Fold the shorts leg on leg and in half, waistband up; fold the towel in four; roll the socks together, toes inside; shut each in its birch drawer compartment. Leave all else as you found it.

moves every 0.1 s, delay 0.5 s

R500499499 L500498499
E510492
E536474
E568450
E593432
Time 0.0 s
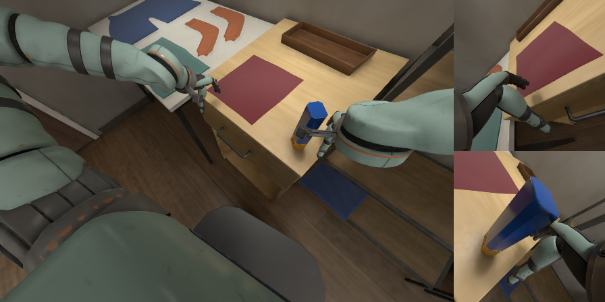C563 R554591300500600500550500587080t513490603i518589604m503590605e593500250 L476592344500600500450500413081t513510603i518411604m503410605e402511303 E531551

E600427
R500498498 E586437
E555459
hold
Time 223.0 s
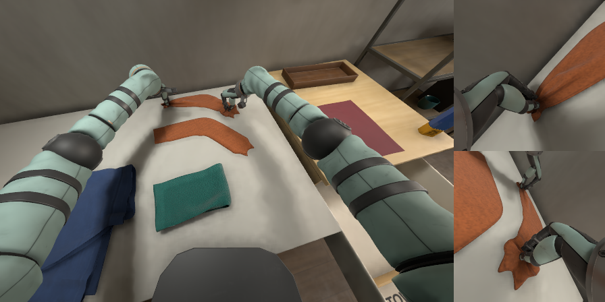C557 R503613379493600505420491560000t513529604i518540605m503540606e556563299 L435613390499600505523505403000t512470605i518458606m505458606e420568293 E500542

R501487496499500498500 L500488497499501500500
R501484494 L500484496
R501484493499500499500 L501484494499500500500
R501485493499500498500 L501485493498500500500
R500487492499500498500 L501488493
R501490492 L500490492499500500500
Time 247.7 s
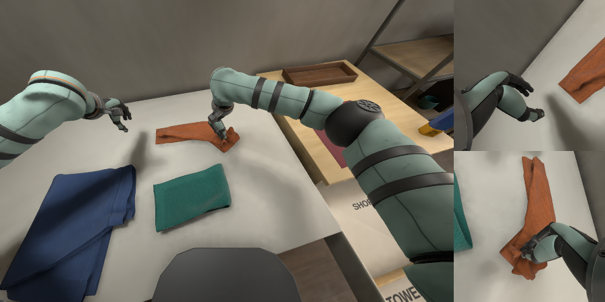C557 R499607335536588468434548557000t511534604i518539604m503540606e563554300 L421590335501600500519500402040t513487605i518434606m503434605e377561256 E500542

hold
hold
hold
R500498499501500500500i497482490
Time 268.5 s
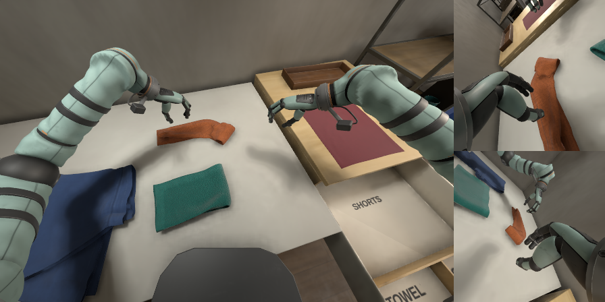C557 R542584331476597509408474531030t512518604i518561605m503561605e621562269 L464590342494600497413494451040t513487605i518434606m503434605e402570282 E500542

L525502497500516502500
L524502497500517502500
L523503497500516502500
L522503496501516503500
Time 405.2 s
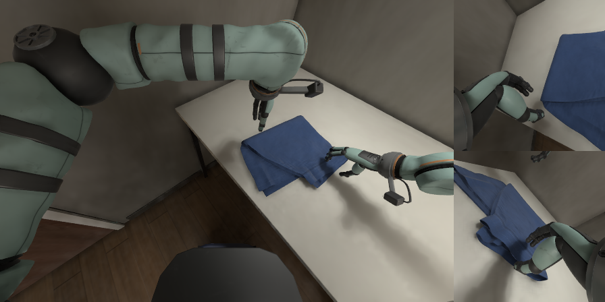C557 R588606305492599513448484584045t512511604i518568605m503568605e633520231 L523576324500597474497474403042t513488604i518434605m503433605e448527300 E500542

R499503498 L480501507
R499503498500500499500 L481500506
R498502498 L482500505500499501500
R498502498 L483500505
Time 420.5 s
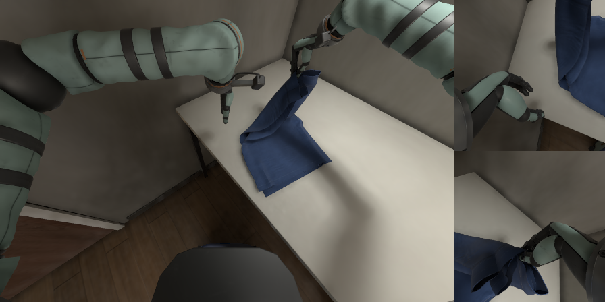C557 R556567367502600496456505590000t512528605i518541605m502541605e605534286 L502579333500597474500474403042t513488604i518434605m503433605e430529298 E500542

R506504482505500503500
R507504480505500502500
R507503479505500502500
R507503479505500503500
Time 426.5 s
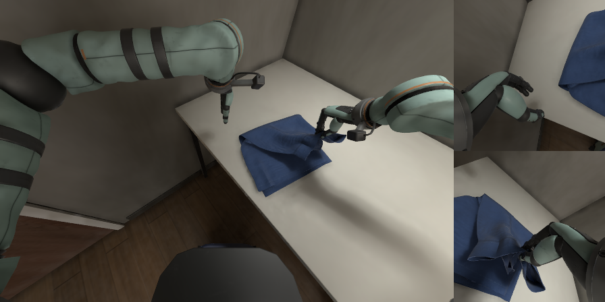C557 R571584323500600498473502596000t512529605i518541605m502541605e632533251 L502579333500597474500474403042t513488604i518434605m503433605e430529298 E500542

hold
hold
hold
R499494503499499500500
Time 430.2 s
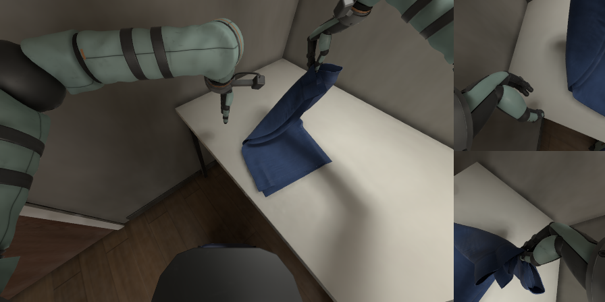C557 R563557358510596474467528590000t512529605i518541605m502541605e602531288 L502578333500597474500474403042t513488604i518434605m503433605e430529298 E500542

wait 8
R492500500501502501500 L496499499
R486502501501505501500 L492500500
R484503500501506500500 L490501500
R485503500502505500500 L490501500500499499500
R486503499502505500500 L490501500
R487504498502506501500 L489502500
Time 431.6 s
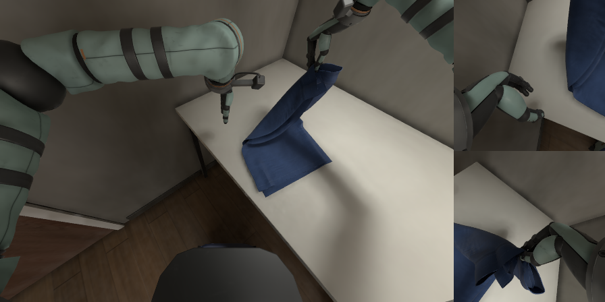C557 R563557358509596474467527590000t512529605i518541605m502541605e602531288 L502579333500597474500474403042t513488604i518434605m503433605e429529298 E500542

R488504497502506501500 L489502500
R488503496501506501500 L489501500
R489503495501506501500 L489501500
R490503495502506500500 L490501500
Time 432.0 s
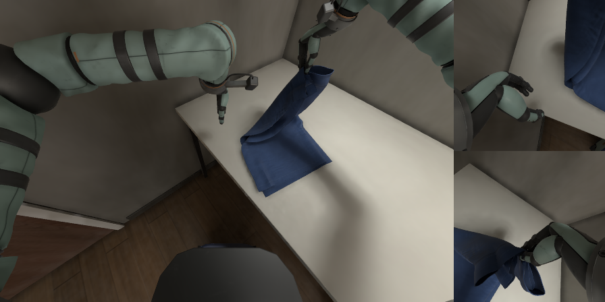C557 R556560359507597476475525593000t512529605i518541605m502541605e600531289 L498580333501597474500474403042t513488604i518434605m503433605e426530297 E500542

R491503494502506500500 L491501500
R492503492501505501500 L492501499
R494503490501505500500
R495503487501505500500
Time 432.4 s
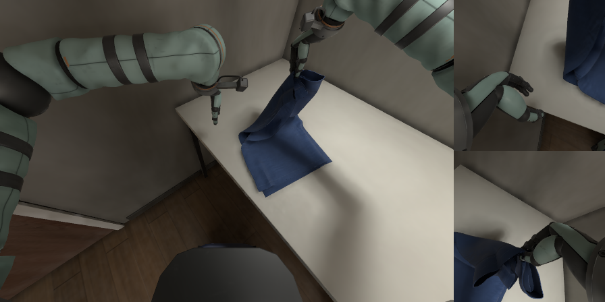C557 R551562358503597478483523596000t511529605i518541605m502541605e600532290 L493581334501597474500474403042t513488604i518434605m503433605e422531296 E500542

R497503485501504500500
R499503483502504500500
R500502481502504500500
R501502480501505500500 L499498499
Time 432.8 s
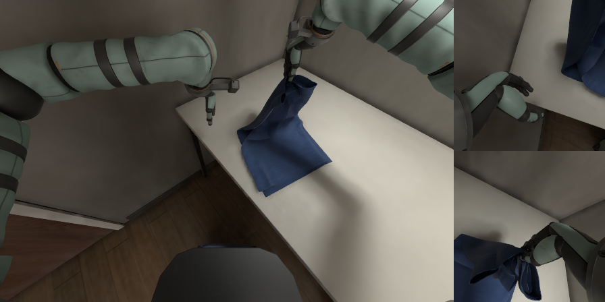C557 R547564356501598480491520598000t511529605i518541605m502541605e601532289 L490582334501597474500474403042t513488604i518434605m503433605e419532296 E500542

R502503480501505500500
R503503480501504500500
R504503480501504500500
R504503480501504500500
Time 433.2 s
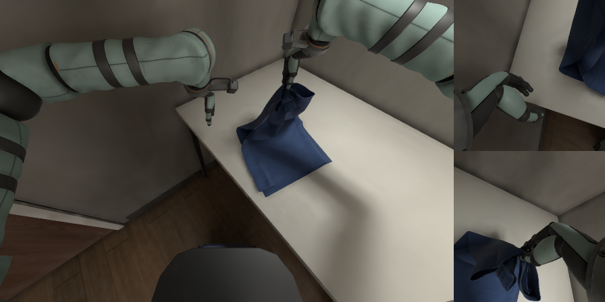C557 R546567349500598483498517598000t511529605i518541605m502541605e605531286 L490582334501597474500474403042t513488604i518434605m503433605e419532296 E500542

R504504482501504500500
R504505484501504500500
R504505485
R504505485501501500500
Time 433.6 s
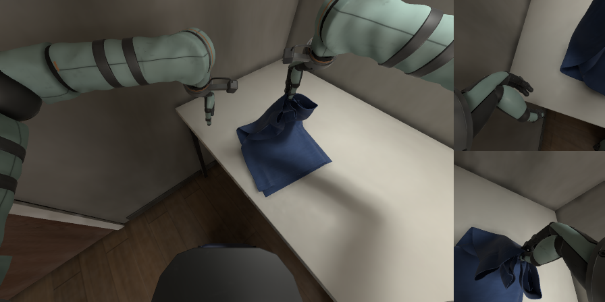C557 R548569341499599485505515599000t511529605i518541605m502541605e610530282 L490582334501597474500474403042t513488604i518434605m503433605e419532296 E500542

R503505485502501500500
R503505486
R504506487501500499500
R504506487501500499500
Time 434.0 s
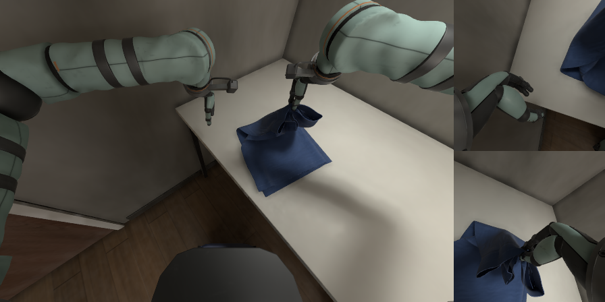C557 R550572334498599487511513599000t511529605i518541605m502541605e614530278 L490582334501597474500474403042t513488604i518434605m503433605e419532296 E500542

R504506487501501500500
R504507487502501500500
R504507488
R505506489501500500500
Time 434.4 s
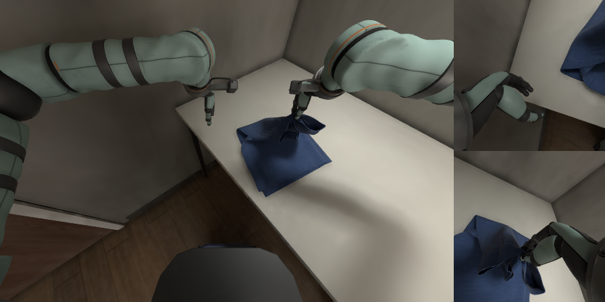C557 R551575328498599490512511599000t511529605i518541605m502541605e617530275 L490582334501597474500474403042t513488604i518434605m503433605e419532296 E500542

R504506489501501500500
R504506489501501499500
R504507489501500499500
R505507490502500500500
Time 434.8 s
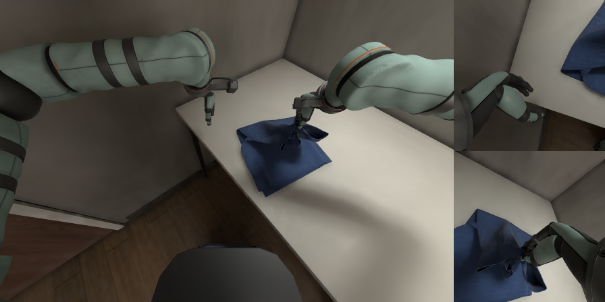C557 R554579323498600492513508599000t511529605i518541605m502541605e620531271 L490582334501597474500474403042t513488604i518434605m503433605e419532296 E500542

R505506491502501500500
R505506491
R503503494
hold
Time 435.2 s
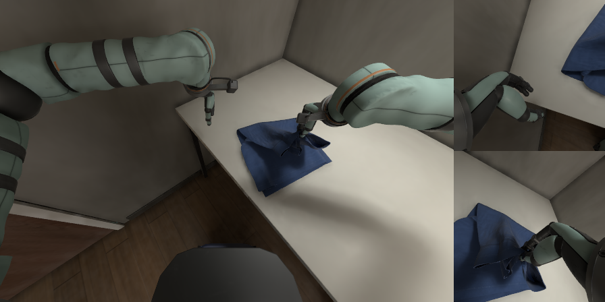C557 R556582319499600494513506599000t511529605i518541605m502541605e623532268 L490582334501597474500474403042t513488604i518434605m503433605e419532296 E500542

hold
hold
hold
hold
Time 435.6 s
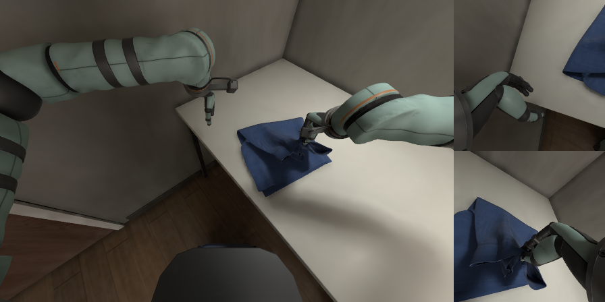C557 R558586315499600496514504599000t511529605i518541605m502541605e625533265 L490582334501597474500474403042t513488604i518434605m503433605e419532296 E500542

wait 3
R499502497501500500500
R498505496
R498506496501501499500
R499507496502501499500
R500507496
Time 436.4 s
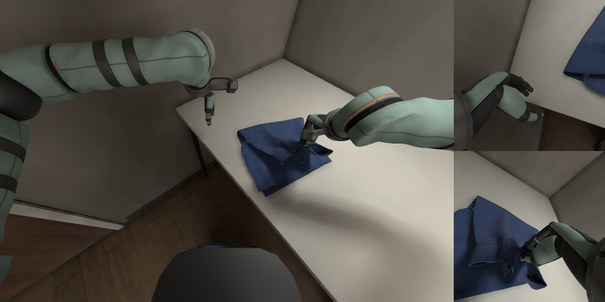C557 R558586315499600496514504599000t511529605i518541605m502541605e625532265 L490582334501597474500474403042t513488604i518434605m503433605e419532296 E500542

R500506496501501500500
R500506495
R500507495501500500500
R500507496502500499500
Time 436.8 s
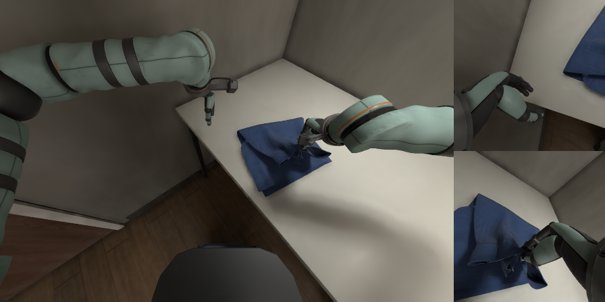C557 R558589314500600498515502599000t511529605i518541605m502541605e625534266 L490582334501597474500474403042t513488604i518434605m503433605e419532296 E500542

R500506497502501499500
R500506496
R501507496501501500500
R501507496502501500500
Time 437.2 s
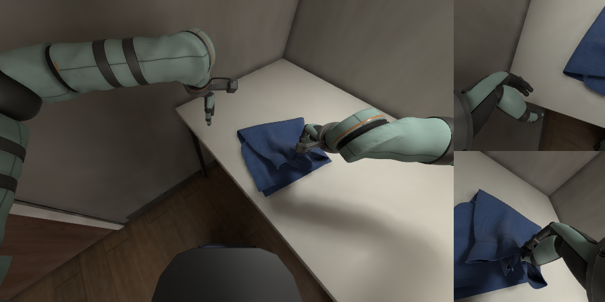C557 R558593312499600500515500599000t511529605i518541605m502541605e625536266 L490582334501597474500474403042t513488604i518434605m503433605e419532296 E500542

R501507496
R502507496502500499500
R503507496502499499500
R505506497502498500500
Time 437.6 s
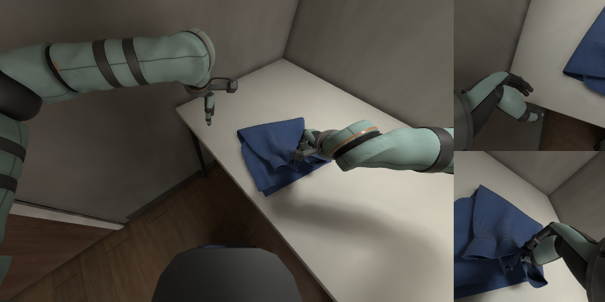C557 R559597311500600502517498599000t511529605i518541605m502541605e625539266 L490582334501597474500474403042t513488604i518434605m503433605e419532296 E500542

R506506499502497500500
R508506500502497499500
R509506500502497499500
R508505500502497500500
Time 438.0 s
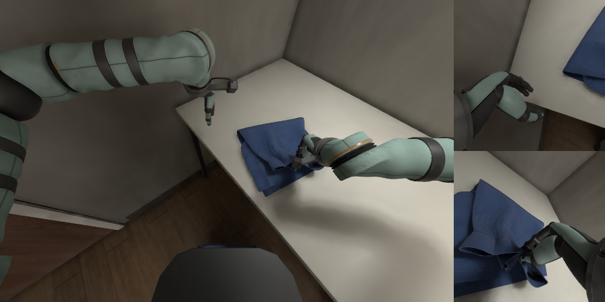C557 R560601310501600505516495599000t511529605i518541605m502541605e626541265 L490582334501597474500474403042t513488604i518434605m503433605e419532296 E500542

R508503500502497500500
R508502500502496500500
R509502500502495500500
R509501500502494500500
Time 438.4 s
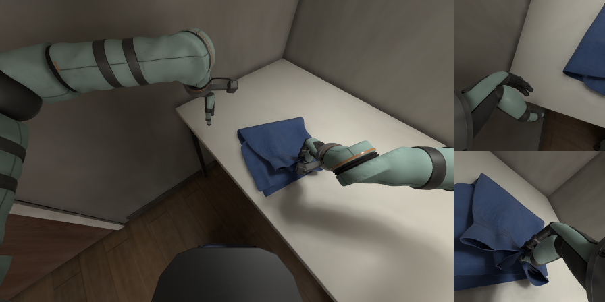C557 R563604310501600508512492599000t511529605i518541605m502541605e629542260 L490582334501597474500474403042t513488604i518434605m503433605e419532296 E500542

R508501500502494500500
R508501501502495500500
R508500501502495500500
R508500500502495500500
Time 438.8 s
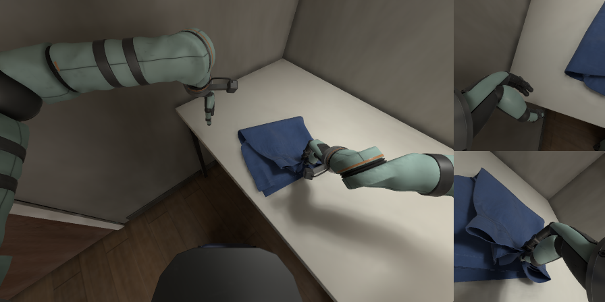C557 R567606311500599510506490599000t511529605i518541605m502541605e631540255 L490582334501597474500474403042t513488604i518434605m503433605e419532296 E500542

R508500500502495500500
R508500501501495500500
R508499501501496500500
R508499501502496500500
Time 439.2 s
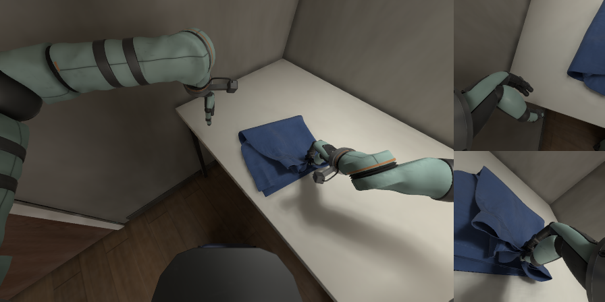C557 R571607312499599513497487599000t511529605i518541605m502541605e633537250 L490582334501597474500474403042t513488604i518434605m503433605e419532296 E500542

R508499501502496500500
R508499501501495500500
R507499500501496500500
R504498500501498500500
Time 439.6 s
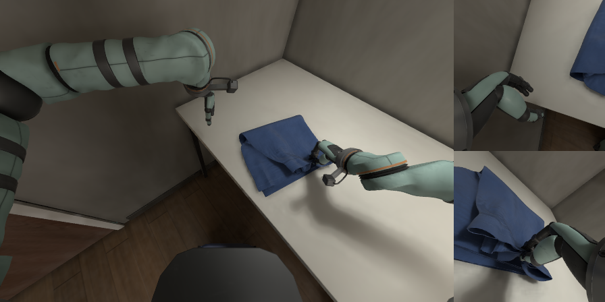C557 R575608313498599515490485598000t511529605i518541605m502541605e634535245 L490582334501597474500474403042t513488604i518434605m503433605e419532296 E500542

hold
hold
hold
hold
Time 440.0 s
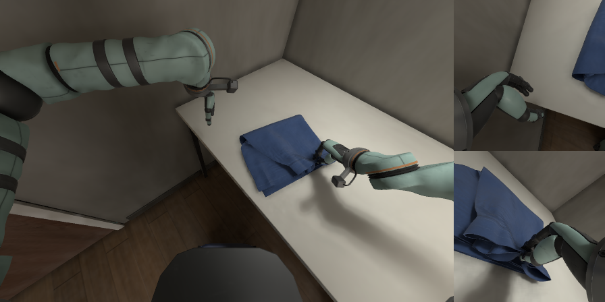C557 R578608313497598517484483597000t511529605i518541605m502541605e634532242 L490582334501597474500474403042t513488604i518434605m503433605e419532296 E500542

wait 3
R500499498t505528487i497483491m502492495
R500499497t503511496i499501499m501505499
R500498497t501489500i500519501m500521501
R500498497t501481500i500522500m501522500
R499498496t502478500i499525499m501519499
R499498496t501486500i499515499m501512499
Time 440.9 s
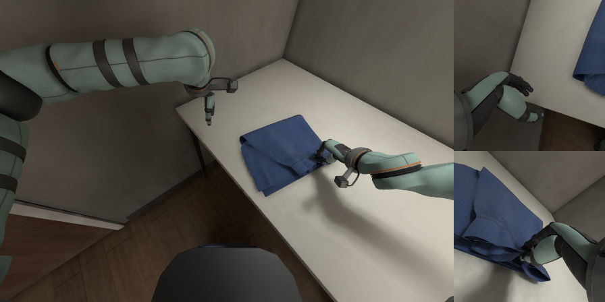C557 R579608313497598517483482597000t511529605i518541605m502541605e634532242 L490582334501597474500474403042t513488604i518434605m503433605e419532296 E500542

R500498497t500495500i500507500m500506500
R500498497i500501500
R499498496t500501500
R499498496
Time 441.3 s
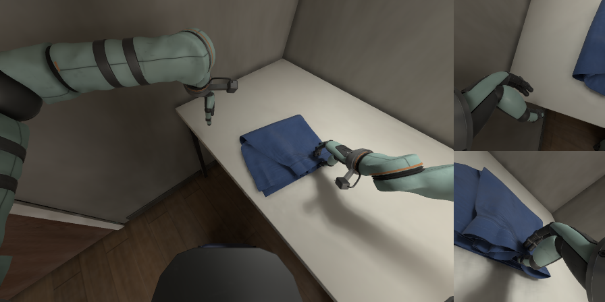C557 R579608312497598517483482597034t512515605i518561606m503562605e634531241 L490582334501597474500474403042t513488604i518434605m503433605e419532296 E500542

R500498497
R500498497
R500498497
R500498496
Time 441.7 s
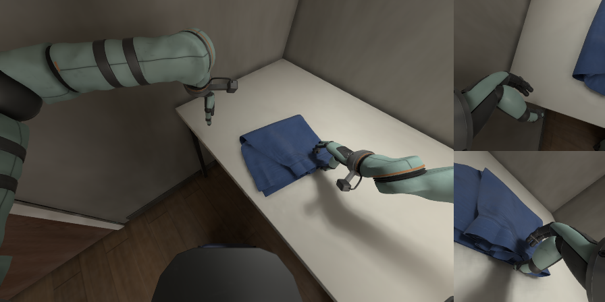C557 R579608311497598517483482597045t513510605i518568605m503568605e634531240 L490582334501597474500474403042t513488604i518434605m503433605e419532296 E500542

hold
R499497497
R500492496497499499500
R500487496494499498500
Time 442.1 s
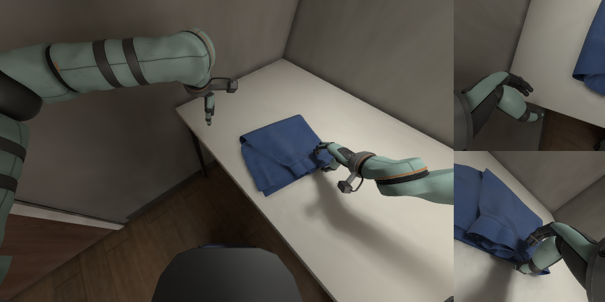C557 R579607310497598517483482597045t513511605i518568605m503568605e634530239 L490582334501597474500474403042t513488604i518434605m503433605e419532296 E500542

R499484498492499498500
R499484499492498498500
R500485500492498498500
R499485501493498499500
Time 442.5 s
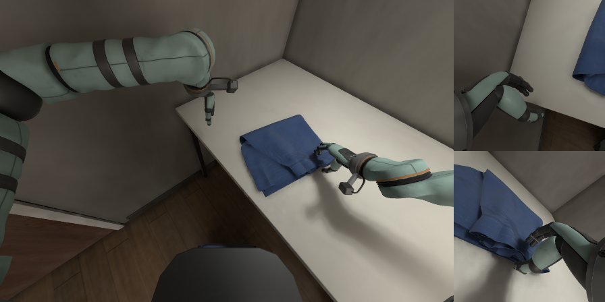C557 R580606309497599515482484597045t513511605i518568605m503568605e634529238 L490582334500597474500474403042t513488604i518434605m503433605e419532296 E500542

R498485503494498499500
R498486507495497498500
R497486513495497499500
R496485518495497499500
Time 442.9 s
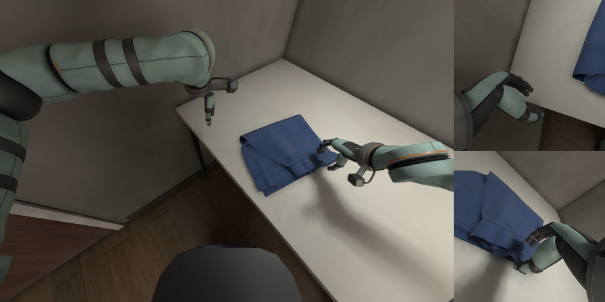C557 R580600308500600504480497598045t513511605i518568605m503568605e634525237 L490582334501597474500474403042t513488604i518434605m503433605e419532296 E500542

R495486522495497499500
R495487525495497499500e493508529
R495489527495497498500e491507531 Le501506501
R495491526495497498500
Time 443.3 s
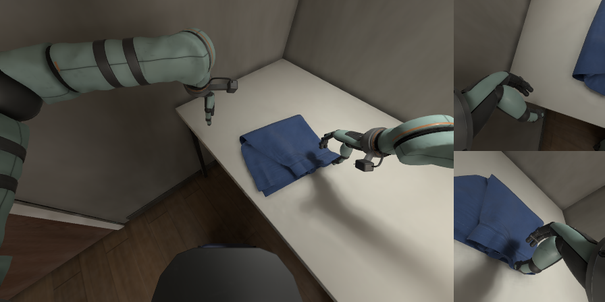C557 R579594312502600495476505597045t513511605i518568605m503568605e633526240 L490582334500597474500474403042t513488604i518434605m503433605e419532296 E500542

R495495524496497499500
R496497522498498499500
R496498521499498499500
R496498521499498499500
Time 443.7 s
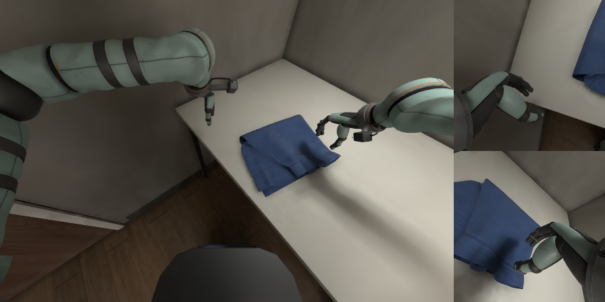C557 R578590323504599487471514595045t513511605i518568605m503568605e631529251 L490582334500597474500474403042t513488604i518434605m503433605e419533296 E500542

R496499520499499499500
R496499520499499499500
R496498519499499499500
R496498518500498499500
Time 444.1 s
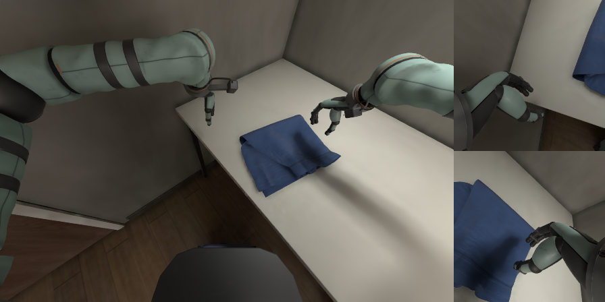C557 R576589333506598482468519593045t513511605i518568605m503568605e627532262 L490582334501597474500474403042t513488604i518434605m503433605e419533296 E500542

R496498517500498499500
R496498517499499499500
R496498517499499499500
R496498516
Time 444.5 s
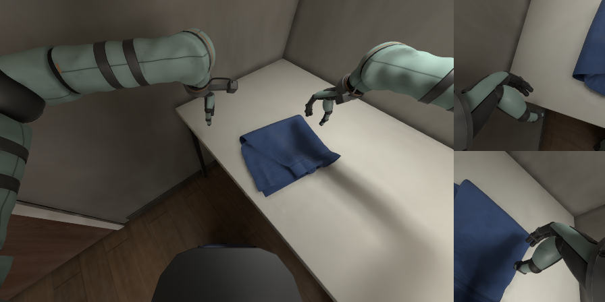C557 R575589343508598479466522591045t513511605i518568605m503568605e622535270 L490582334500597474500474403042t513488604i518434605m503433605e419533296 E500542

R497498509500499500500
hold
hold
hold
